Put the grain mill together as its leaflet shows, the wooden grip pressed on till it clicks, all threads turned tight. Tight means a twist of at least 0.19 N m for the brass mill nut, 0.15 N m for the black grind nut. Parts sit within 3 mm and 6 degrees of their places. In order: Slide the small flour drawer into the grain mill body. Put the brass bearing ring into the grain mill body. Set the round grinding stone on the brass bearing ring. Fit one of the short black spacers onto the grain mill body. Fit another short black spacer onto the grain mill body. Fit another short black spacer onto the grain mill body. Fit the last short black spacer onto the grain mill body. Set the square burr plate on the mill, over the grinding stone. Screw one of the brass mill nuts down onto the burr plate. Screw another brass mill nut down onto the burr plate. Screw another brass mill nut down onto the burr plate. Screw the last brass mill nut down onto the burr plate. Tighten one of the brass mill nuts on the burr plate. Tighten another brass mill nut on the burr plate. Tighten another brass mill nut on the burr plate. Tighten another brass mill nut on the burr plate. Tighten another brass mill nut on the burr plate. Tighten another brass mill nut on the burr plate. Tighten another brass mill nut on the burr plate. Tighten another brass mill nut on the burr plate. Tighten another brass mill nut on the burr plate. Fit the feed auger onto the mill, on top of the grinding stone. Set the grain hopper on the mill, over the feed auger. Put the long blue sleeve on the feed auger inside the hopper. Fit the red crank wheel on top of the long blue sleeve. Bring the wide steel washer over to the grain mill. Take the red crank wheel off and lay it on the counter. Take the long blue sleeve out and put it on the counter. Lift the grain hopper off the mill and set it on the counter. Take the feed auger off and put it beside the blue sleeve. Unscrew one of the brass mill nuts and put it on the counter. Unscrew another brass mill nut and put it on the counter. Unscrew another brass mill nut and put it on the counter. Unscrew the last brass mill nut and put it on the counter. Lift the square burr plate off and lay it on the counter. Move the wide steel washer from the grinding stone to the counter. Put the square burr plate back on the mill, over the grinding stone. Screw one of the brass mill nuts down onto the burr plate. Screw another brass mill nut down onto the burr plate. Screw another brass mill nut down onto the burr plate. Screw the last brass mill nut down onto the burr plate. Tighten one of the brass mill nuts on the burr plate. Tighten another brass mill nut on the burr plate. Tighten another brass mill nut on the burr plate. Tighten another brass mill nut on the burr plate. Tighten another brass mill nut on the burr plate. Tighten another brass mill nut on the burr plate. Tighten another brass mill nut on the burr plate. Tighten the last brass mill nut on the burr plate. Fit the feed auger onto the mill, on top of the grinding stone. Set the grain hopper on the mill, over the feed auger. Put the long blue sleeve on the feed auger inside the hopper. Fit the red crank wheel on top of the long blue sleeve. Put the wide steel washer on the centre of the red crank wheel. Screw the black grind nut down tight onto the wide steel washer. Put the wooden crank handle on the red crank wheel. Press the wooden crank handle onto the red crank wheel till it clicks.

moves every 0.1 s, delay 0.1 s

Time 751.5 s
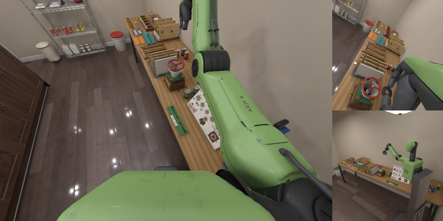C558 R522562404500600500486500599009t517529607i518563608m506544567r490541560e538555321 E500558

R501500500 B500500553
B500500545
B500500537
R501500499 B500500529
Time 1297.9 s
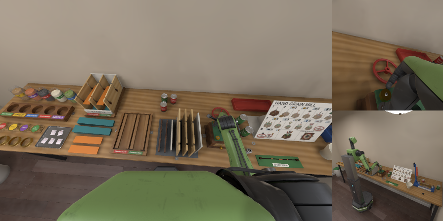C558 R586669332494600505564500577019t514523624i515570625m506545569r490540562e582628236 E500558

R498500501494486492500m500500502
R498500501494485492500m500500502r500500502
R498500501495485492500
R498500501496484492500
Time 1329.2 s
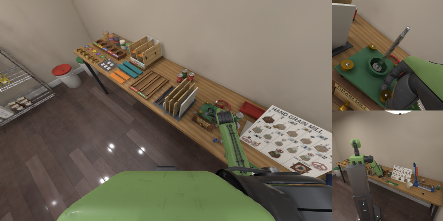C558 R585669338500600500554500584002t503534623i524558626m507544570r490541562e579629243 E500558

Rt518516495
hold
Rt511495501i497502500
Rt509492501i496505500
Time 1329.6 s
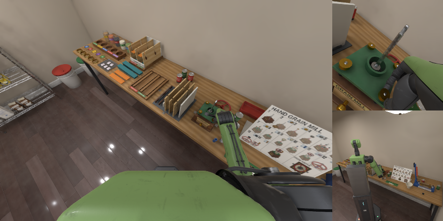C558 R585669338500600500554500584004t507533623i518561626m507544570r490541562e578629243 E500558

Rt508492501i497505500
R499499501t499497500i503502500
R501499500t490501500i509499500
Rt485505500i513495500
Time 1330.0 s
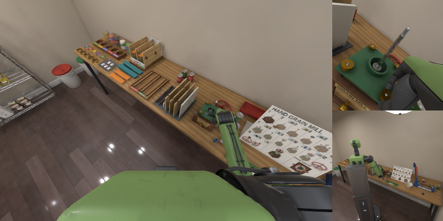C558 R585669338500600500554500584015t515525624i516566626m507544570r490541562e579629243 E500558

Rt487507500i512493500
Rt496509500i505491499
Rt506513499i497487497
Rt513517497i492483494
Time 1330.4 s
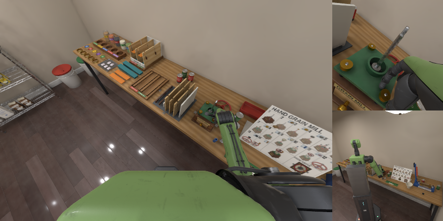C558 R585669338500600500554500584003t500533624i530558625m507544570r490541562e579629243 E500558

Rt515511499i493487496
Ri493488495
Rt514511497
Rt515512496i493487493
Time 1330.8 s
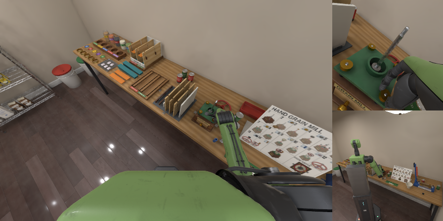C558 R585669338500600500554500584001t503535625i527557626m507544570r490541562e579629243 E500558

Rt516513495
Rt516514495i494486493
Rt517515495
Rt517516495i495484494
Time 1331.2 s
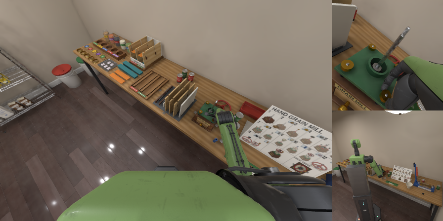C558 R585669338500600500554500584003t503533623i523559625m507544570r490541562e579629243 E500558

Ri497483494
Rt511515496i500483494
Rt510507498i502490496
R497499501t509496500i500501499
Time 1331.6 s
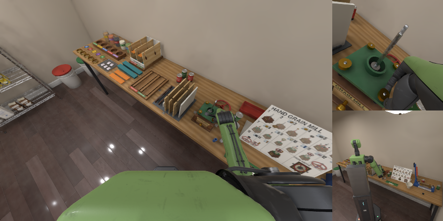C558 R585669338500600500554500584004t507534623i515562626m507544570r490541562e578629243 E500558

Rt510491501i499505500
Rt509493501
hold
Rt499499500i500501500
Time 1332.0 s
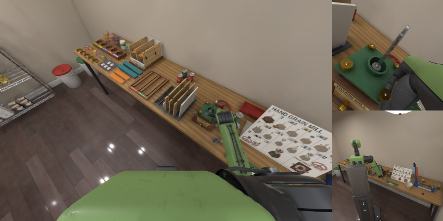C558 R585669338500600500554500584014t516526624i515566626m507544570r490541562e579629243 E500558

R501500500
Rt500501500
Ri500501500m500500502r500499502
Rt500500501r500499504
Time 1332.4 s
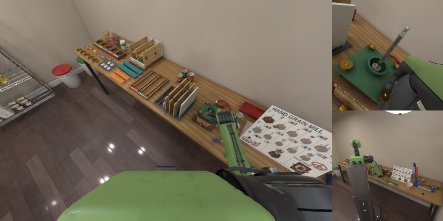C558 R585669338500600500554500584015t515525624i515566626m507544570r490541562e579629243 E500558

Rt500498501i500503500m500500502
Rt500497501i500504500m499500502
R500499500t500498500i500503500
R500498500m500500502
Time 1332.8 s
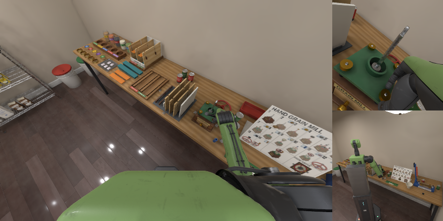C558 R585669338500600500554500584018t515524625i515570626m506544573r490540566e579629243 E500558

R500496500500501500500
R500488501500502500500
R501478502500504500500
R510479513500506500500
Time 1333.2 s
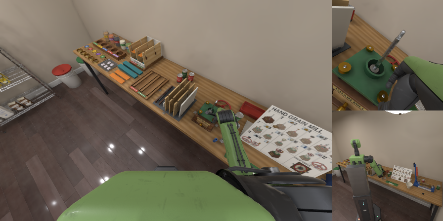C558 R585666338500600500556500583019t515523625i515571626m507544574r490540566e580629244 E500558

R521487527500508500500
R528496536499508500500
R529501537499507500500
R526502531500505500500
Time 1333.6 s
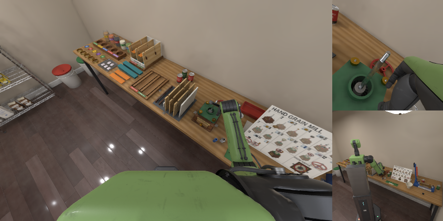C558 R594661349500600499565500576019t515523625i515571626m507544574r490540566e581626255 E500558

R521501523501504500500
R514500513
R506499505500501500500
hold
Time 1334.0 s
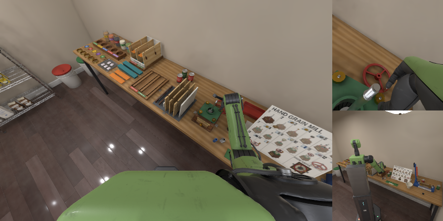C558 R601662358500600500569500573019t515523625i515571626m507544574r490540566e582623266 E500558

hold
R500509499501499500500
R500517500501497500500
R500519499500497500500
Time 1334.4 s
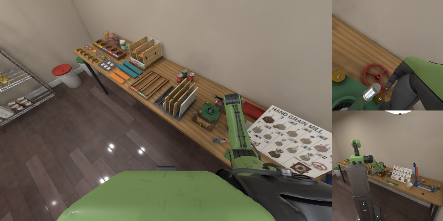C558 R601665358500600500567500574019t515523625i515571626m507544574r490540566e581623265 E500558

R500515500500498500500
R500509500
hold
hold
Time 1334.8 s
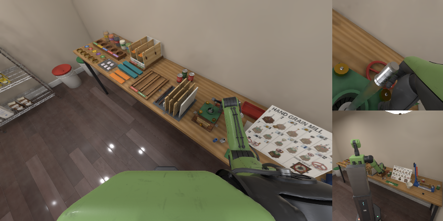C558 R601669358500600500566500575019t515523625i515571626m507544574r490540566e581623265 E500558

Rt500505500i500495500
Rt500506500i500494500
Ri500494500
Rt500505500i500494500
Rt500500499i500494500
